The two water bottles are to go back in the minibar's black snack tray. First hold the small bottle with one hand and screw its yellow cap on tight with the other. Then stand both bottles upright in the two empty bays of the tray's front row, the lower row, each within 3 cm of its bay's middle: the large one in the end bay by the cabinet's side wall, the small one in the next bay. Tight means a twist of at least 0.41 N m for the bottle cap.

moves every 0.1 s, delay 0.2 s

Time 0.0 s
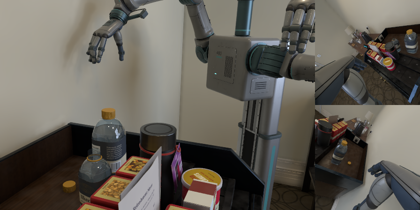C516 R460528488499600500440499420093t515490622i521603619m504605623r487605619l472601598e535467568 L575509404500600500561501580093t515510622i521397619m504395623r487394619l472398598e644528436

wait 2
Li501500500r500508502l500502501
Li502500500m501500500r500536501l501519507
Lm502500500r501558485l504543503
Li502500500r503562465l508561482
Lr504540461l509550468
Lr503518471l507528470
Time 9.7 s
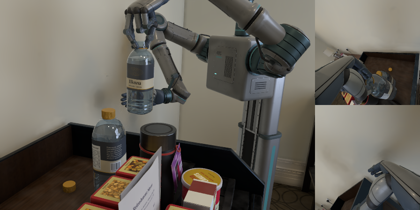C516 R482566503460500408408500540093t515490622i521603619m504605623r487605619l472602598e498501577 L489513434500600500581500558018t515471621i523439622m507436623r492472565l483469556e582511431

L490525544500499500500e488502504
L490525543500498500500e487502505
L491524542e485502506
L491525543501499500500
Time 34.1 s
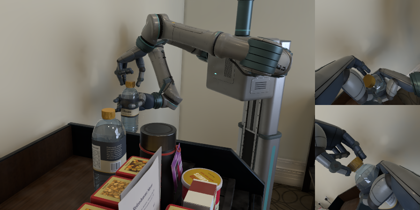C516 R472566485460504409409490540034t514520621i521579623m503560623r488570619l472593603e497506570 L477549493500600497599500487044t515482622i523423623m506423623r491469578l482468569e569516436

L499499499502451500500l500500501
L499499499501460500500
L499499499500472501500e488481519
L500499500500486500500
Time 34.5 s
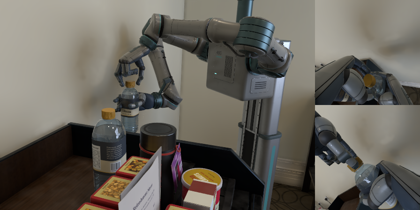C516 R472567485460504409409490540034t514520621i521579623m503560623r488570619l472593603e497506570 L477549493500600500590500544043t515482622i523423623m506423623r491469578l482468570e564503444

L501500500500495500500
L501499500500499500500
hold
hold
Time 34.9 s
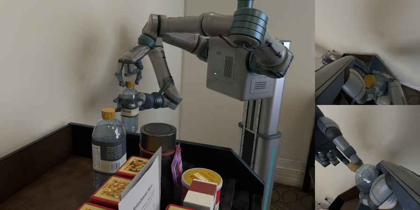C516 R472567485460504409409490540034t514520621i521579623m503560623r488570619l472593603e497506570 L477549493500600500583500556043t515482622i523423623m506423623r491469579l482468570e562501447

hold
hold
Lt500496500i500505500m500506500
hold
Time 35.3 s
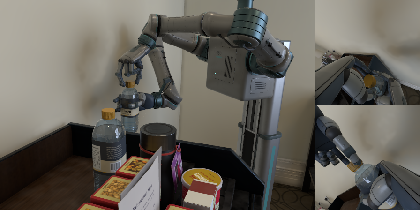C516 R472567485460504409409490540034t514520621i521579623m503560623r488570619l472593603e497506570 L477548493500600500583500555043t515482622i523423623m506423623r491469579l482468570e562501447

L501500500t500496500m500506500
Lt500496500i500505500m500506500
Lm500506500
Lt499496500i500505500m500506500
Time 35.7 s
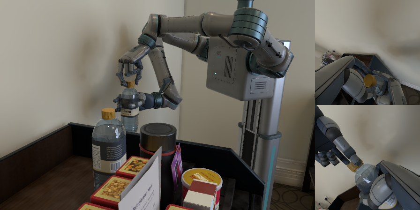C516 R472567485460504409409490540034t514520621i521579623m503560623r488570619l472593603e497506570 L477549493500600500583500555033t516478622i523429623m506430623r491469579l482468570e562501446

Lt500501500i500505500m500501499
Li500505500
Lt500493498i500503499m500505498r500500499
Lt501479494i499508498m500512496r500501496l501501498
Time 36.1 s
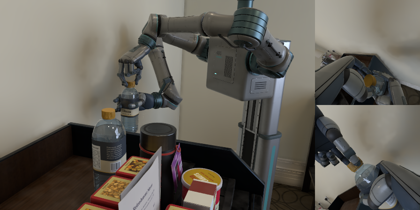C516 R472567485460504409409490540034t514520621i521579623m503560623r488570619l472593603e497506570 L477549493500600500583500555030t515478622i524434623m506433623r491469579l482468570e562501446

Lt502473491i499511497m500514495l502501496
Lr500501496
Li498511497m499514495r500501496l502500496
Lr500501496l501500496
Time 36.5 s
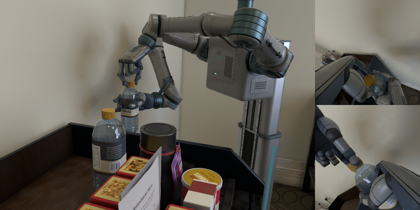C516 R472567485460504409409490540034t514520621i521579623m503560623r488570619l472593603e497506571 L477549493500600500583500555026t515475621i524434623m506434623r491469575l483469566e562501446

Lt503475491i498512497r500501496
Lt503474491m500515494r500501496l501501496
Lr500501496l501500496
Lt503473490r500501496
